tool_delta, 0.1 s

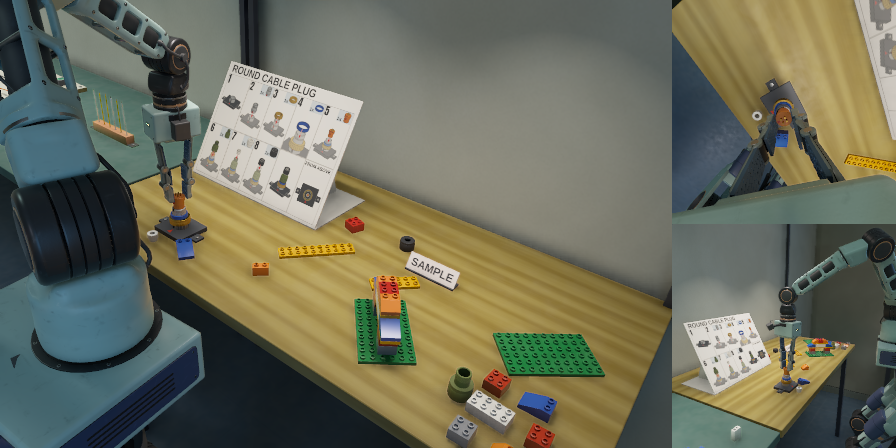R -300 561 1036, -1 100 0, 79 1 61, 25. Base. Camera 661, 3 52 86, 100 -6 0

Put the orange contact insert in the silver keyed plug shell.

R500501500500500500494
